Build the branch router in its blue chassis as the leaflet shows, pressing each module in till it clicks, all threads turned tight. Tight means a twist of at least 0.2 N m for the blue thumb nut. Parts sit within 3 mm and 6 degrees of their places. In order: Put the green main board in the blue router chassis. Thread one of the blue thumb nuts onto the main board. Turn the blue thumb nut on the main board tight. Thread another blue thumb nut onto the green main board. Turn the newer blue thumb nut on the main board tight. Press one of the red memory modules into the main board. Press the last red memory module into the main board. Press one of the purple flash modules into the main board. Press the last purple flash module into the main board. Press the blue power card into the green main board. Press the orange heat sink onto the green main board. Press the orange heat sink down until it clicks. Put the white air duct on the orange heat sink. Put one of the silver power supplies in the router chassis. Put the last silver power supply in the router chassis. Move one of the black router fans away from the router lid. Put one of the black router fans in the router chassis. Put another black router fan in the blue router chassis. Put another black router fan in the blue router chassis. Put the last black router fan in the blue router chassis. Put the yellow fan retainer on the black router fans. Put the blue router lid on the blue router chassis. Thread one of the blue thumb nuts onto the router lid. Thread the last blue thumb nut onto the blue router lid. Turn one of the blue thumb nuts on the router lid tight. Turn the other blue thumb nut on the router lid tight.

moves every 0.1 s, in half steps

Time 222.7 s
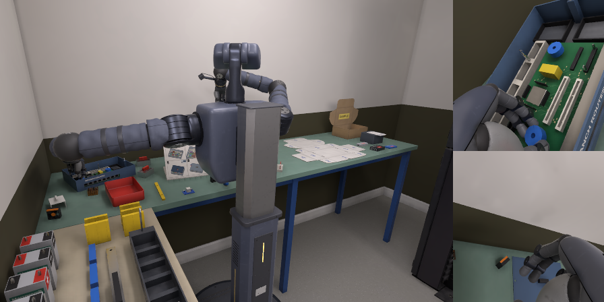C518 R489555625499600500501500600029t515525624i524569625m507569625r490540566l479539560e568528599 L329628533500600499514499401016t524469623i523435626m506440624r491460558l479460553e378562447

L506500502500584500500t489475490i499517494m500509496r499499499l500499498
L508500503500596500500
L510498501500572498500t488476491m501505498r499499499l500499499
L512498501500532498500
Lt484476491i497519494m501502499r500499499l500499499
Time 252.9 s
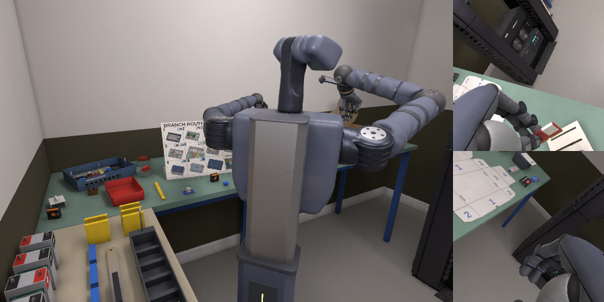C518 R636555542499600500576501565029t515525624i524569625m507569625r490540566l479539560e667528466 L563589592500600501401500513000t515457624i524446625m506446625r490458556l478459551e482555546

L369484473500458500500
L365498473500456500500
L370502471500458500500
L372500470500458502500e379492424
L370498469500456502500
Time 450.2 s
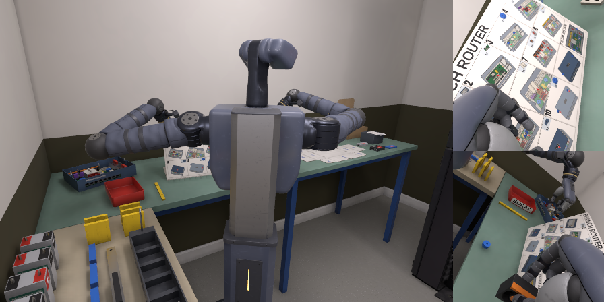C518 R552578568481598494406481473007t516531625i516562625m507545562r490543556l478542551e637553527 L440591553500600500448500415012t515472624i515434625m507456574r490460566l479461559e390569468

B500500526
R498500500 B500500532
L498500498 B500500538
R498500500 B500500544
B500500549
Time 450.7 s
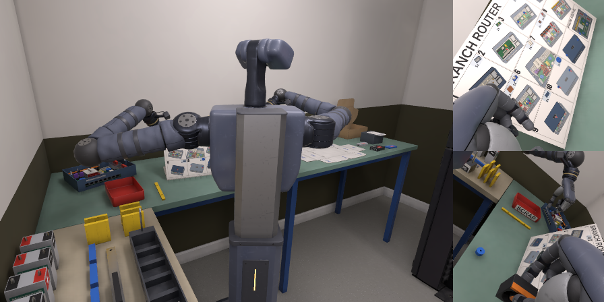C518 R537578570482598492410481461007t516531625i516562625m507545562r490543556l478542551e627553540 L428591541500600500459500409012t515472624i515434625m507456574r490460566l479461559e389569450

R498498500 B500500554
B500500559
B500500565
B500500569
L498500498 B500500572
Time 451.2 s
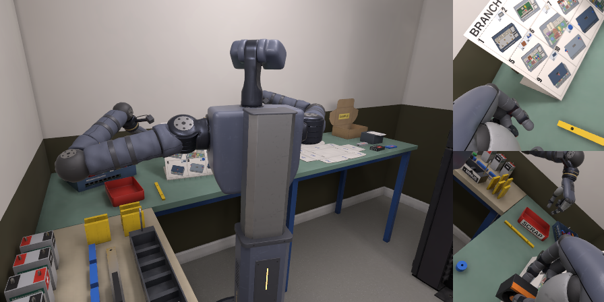C518 R510577570485598488421481441007t516531625i516562625m507545562r490543556l478542551e604552561 L410591517500600500481500402012t515472624i515434625m507456574r490460566l479461559e394569420

B500500575
B500500578
B500500581
B500500583
R498500498 B500500585
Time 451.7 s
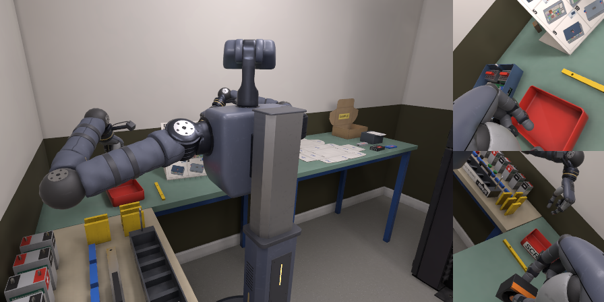C518 R477577561489598484442481421007t516531625i516562625m507545562r490543556l478542551e569552580 L397591481500600500510500401012t515472624i515434625m507456574r490460566l479461559e409569383

B500500586
B500500586
B500500586
B500500586
B500500585
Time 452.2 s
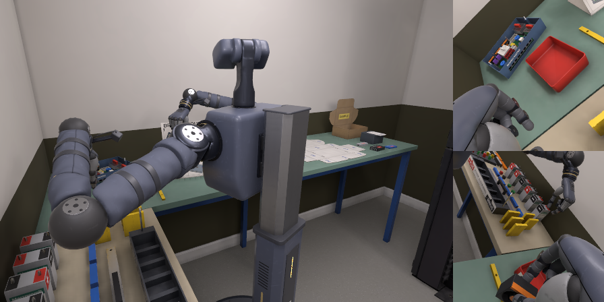C518 R445578540494598481470481407007t516531625i516562625m507545562r490543556l478542551e527553587 L395591439500600500541500409012t515472624i515434625m507456574r490460566l479461559e438569350

B500500583
B500500581
B500500579
B500500575
B500500572
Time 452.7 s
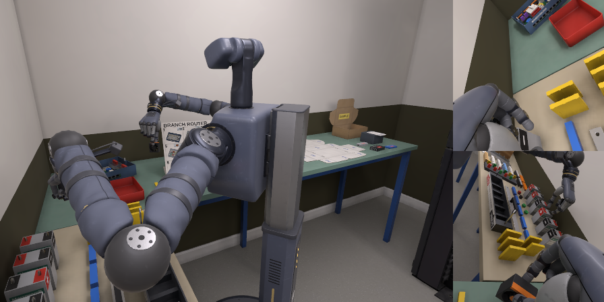C518 R423578513500598481499481402007t516531625i516562625m507545562r490543556l478542551e487553582 L405591401500600500567500425012t515472624i515434625m507456574r490460566l479461559e472569329

R502500502 B500500568
B500500564
B500500559
Rt500510497 B500500554
L500500502 B500500548
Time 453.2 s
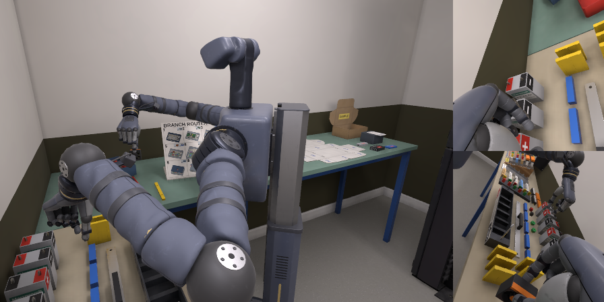C518 R412578488505598481522481404007t516531624i516562625m507545562r490543556l478542551e458553570 L420591374500600500582500443012t515472624i515434625m507456574r490460566l479461559e503569320

B500500543
R500498502 B500500537
B500500531
B500500525
R502500502 L500498502 B500500519
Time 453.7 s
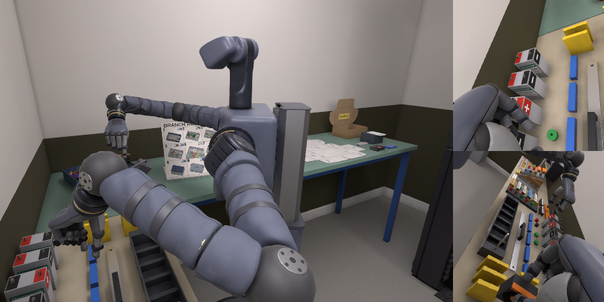C518 R408577472507598482534481408007t516532624i516562625m507545562r490543556l478542551e443553560 L431591362500600500589500454012t515472624i515434625m507456574r490460566l479461559e520569318

B500500512
R500500502 L498500502 B500500505
hold
R500500502 L500500502
hold
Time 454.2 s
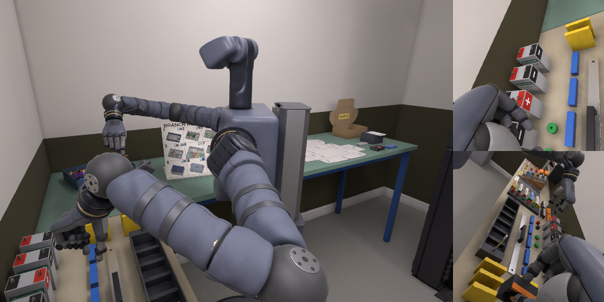C518 R408578470507598482536481409007t516532624i516562625m507545562r490543556l478542551e441553558 L433591360500600500590500456012t515472624i515434625m507456574r490460566l479461559e523568318

hold
R486502523504516500500
R469504550506536498500
R451506579508558499500
R439508598510572499500e554484558
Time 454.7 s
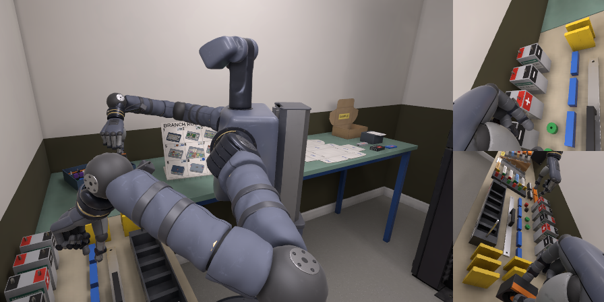C518 R402578480504599485512484402007t516532624i516562625m507545562r490543556l478542551e447552565 L433591360500600500590500456012t515472624i515434625m507456574r490460566l479461559e523568318

R433510606512578499500e557480554
R433510606512578501500e553484546
R433510606510580503500e552486539
R431508606508580507500e546486533
R431508606505580508500e536488524
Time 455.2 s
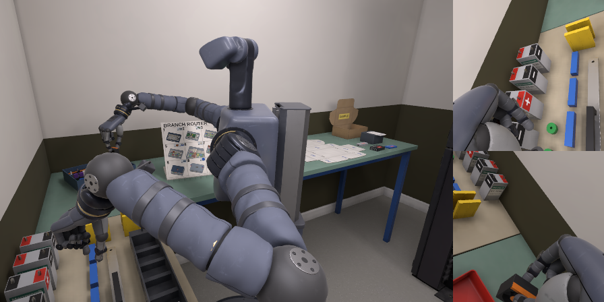C518 R383581508495600494443492418007t516532624i516562625m507545562r490543556l478542551e461548577 L433591360500600500590500456012t515472624i515434625m507456574r490460566l479461559e523568318

R431510606505580508500
R431510606503580508500
R429510606503580510500
R431510606501580512500
R431510606501580514500
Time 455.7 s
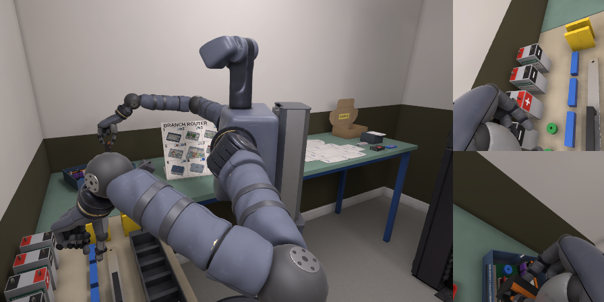C518 R364584537486599502403487477007t516532624i516562625m507545562r490543556l478542551e464547580 L433591360500600500590500456012t515472624i515434625m507456574r490460566l479461559e523568318

R431512606499580516500e477496484
R429512604497580518500
R429512604497580518500
R433520600495576518500
R442540586495564518500
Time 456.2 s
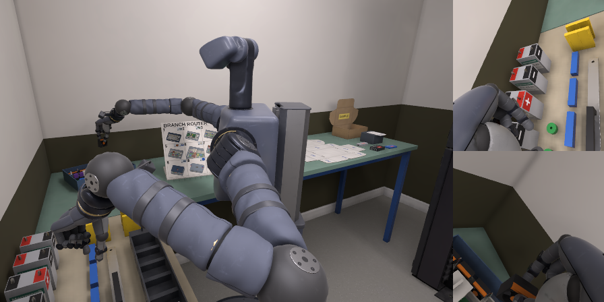C518 R345587565477597511416474547007t516532624i516562625m507545562r490543556l478542551e455548573 L433591360500600500590500456012t515472624i515434625m507456574r490460566l479461559e523569318

R456562567497550514500
R474580536499530508500e466532468
R489586511e479530481
R498574500
R502554498
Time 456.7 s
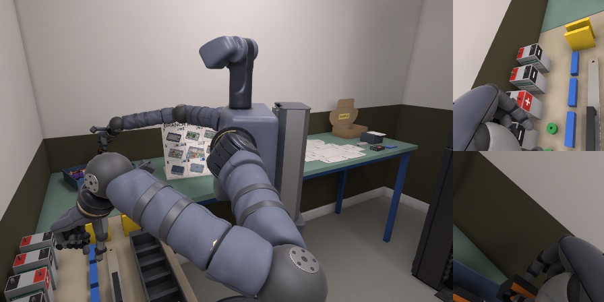C518 R339607575474595516431470566007t516532624i516562625m507545562r490543556l478542551e448556566 L433591360500600500590500456012t515472624i515434625m507456574r490460566l479461559e523568318

R500528496
R500510498
hold
hold
R502520500
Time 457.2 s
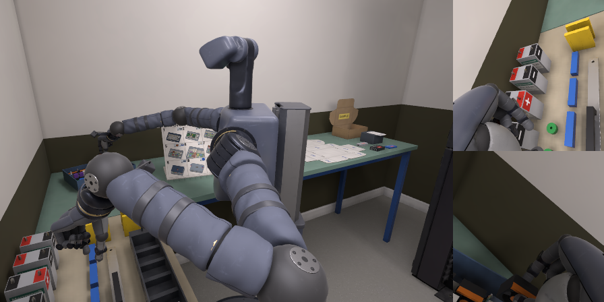C518 R339611575474595516431470566007t516532624i516562625m507545562r490543556l478542551e447558566 L433591360500600500590500456012t515472624i515434625m507456574r490460566l479461559e523568318

R502540500
R502546500500500498500
R500538502
R500526500
R500514498
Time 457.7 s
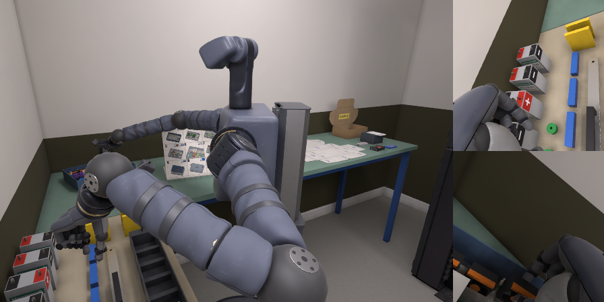C518 R339621575475595516431471566007t516532624i516562625m507545562r490543556l478542551e446563564 L433591360500600500590500456012t515472624i515434625m507456574r490460566l479461559e523568318

R500506500
R500504500
R502502502
R504502502
R502502500504500496500
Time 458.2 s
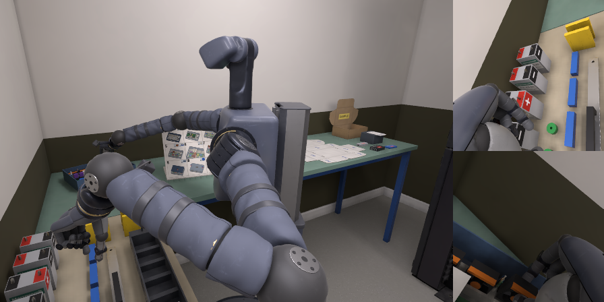C518 R339622575475595516431471566007t516532624i516562625m507545562r490543556l478542551e447563564 L433591360500600500590500456012t515472624i515434625m507456574r490460566l479461559e523568318

R498502496509500493500
R496500494509500493500
hold
R500498496
R502500498500500498500
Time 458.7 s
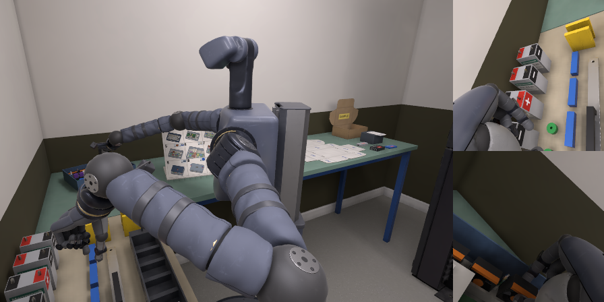C518 R339622574479596520430471565007t516532624i516562625m507545562r490543556l478542551e445563562 L433591360500600500590500456012t515472624i515434625m507456574r490460566l479461559e523568318

R500500502494500494500
R496500504489500489500
R494502506487500487500
R494502506489500487500
R496504502493500491500
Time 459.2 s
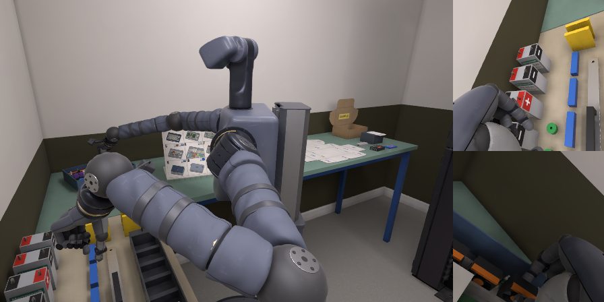C518 R338622575489599512427484567007t516532624i516562625m507545562r490543556l478542551e442563558 L433591360500600500590500456012t515472624i515434625m507456574r490460566l479461559e523568318

R498508502
R500514502
R500516500
R500512500
hold
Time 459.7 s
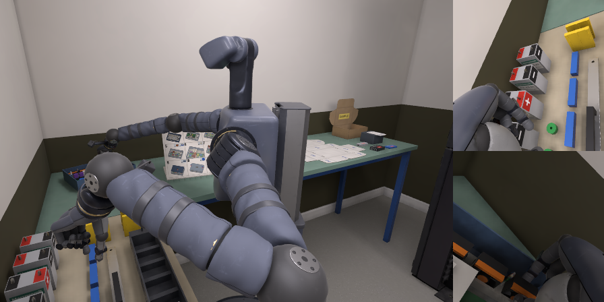C518 R338626575489599511427484567007t516532624i516562625m507545562r490543556l478542551e441565556 L433591360500600500590500456012t515472624i515434625m507456574r490460566l479461559e523568318

hold
Rt501507499i500492498
Rt500502499i500497499
Rt500499500i500501500
Rt500498500i500502500
Rt500497500i500503500
hold
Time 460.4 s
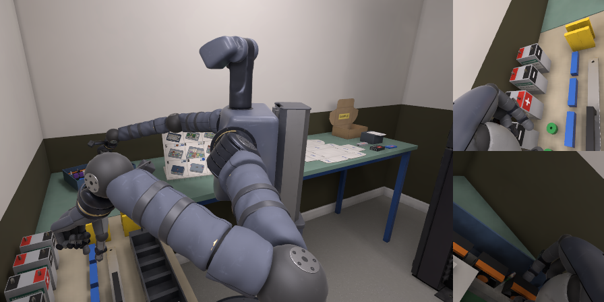C518 R338626575489599511427484567011t516529625i515565625m507545562r490543556l478542551e441565556 L433591360500600500590500456012t515472624i515434625m507456574r490460566l479461559e523568318

Rm500500501
Rm500499505r500499502l500499501
R500494500m500499506r500498506l501498505
R502472500m499500506r500498505l501499504e501478508
R504446498500498500500m499500503r500498507l501499506
R514414497500494498500m500500502
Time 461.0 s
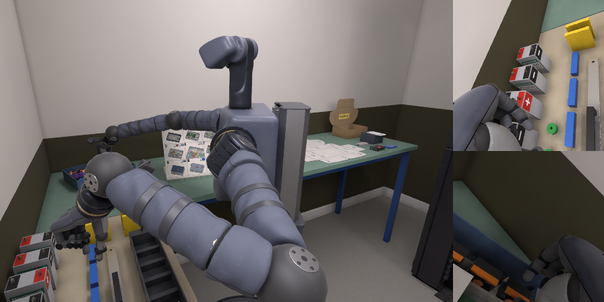C518 R338620575489599511427484566012t515528624i515566625m506544569r490541561l478540555e441561558 L433591360500600500590500456012t515472624i515434625m507456574r490460566l479461559e523568318

R526390494498490498500m500500502r500499504l500499504
R539380491498484496500m500500502l500500502
R547382487498480494500m500500502e551442549
R549384487498478494500m500500502r500500501
R549384487498478494500m500500502
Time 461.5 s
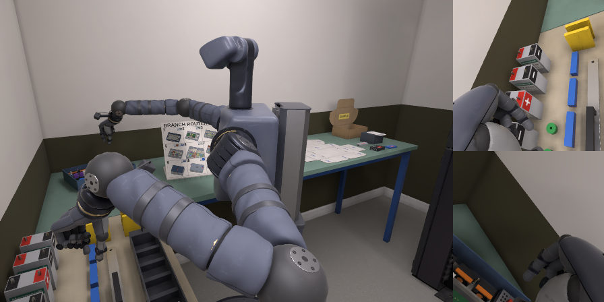C518 R348590572491599509417487555012t515528624i515566625m506544571r490540566l478539559e453547571 L433591360500600500590500456012t515472624i515434625m507456574r490460566l479461559e523568318

R549384485498478494500m500500502
R549384487498480494500m500500502
R545392489498482496500
R539406489496482496500e522464507
R529432492498486496500
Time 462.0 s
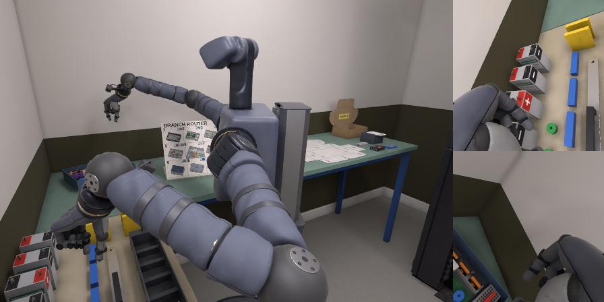C518 R361561569493600506408491539012t515528624i515566625m506544574r490540566l478539559e461538576 L433591360500600500590500456012t515472624i515434625m507456574r490460566l479461559e523569318

R518454495498492498500
R508478497
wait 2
R500500500
Lt500501500i500499500
Lt500505501i500494501m499500504
